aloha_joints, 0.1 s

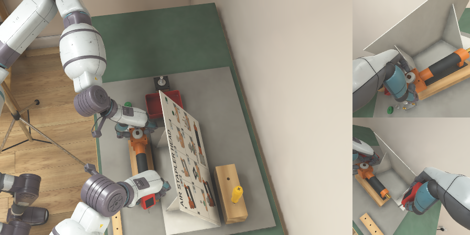R joints 134 50 -70 109 86 -79 29, 731 -127 271, 0 1 -100, 84 54 1, 35, tips 22 29 153, 30 85 155, 6 85 154. L joints -20 131 65 130 67 -78 96, 671 146 136, 5 0 -100, -98 -22 -5, 27, tips 24 -25 132, 25 -91 135, 8 -54 93. Torso joints 273. Base. Camera 816 -545 1465, -1 50 -87, 100 4 2
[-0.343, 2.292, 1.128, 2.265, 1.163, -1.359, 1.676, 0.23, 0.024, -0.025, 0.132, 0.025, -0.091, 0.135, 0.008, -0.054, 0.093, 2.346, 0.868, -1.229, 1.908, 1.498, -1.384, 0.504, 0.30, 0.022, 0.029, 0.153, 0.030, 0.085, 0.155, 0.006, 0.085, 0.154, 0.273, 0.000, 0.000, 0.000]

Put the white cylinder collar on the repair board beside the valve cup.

[-0.346, 2.293, 1.126, 2.267, 1.159, -1.358, 1.679, 0.20, 0.024, -0.028, 0.133, 0.025, -0.087, 0.135, 0.008, -0.055, 0.092, 2.347, 0.867, -1.229, 1.906, 1.499, -1.385, 0.503, 0.18, 0.026, 0.066, 0.140, 0.029, 0.059, 0.146, 0.006, 0.071, 0.149, 0.273, 0.000, 0.000, 0.000]
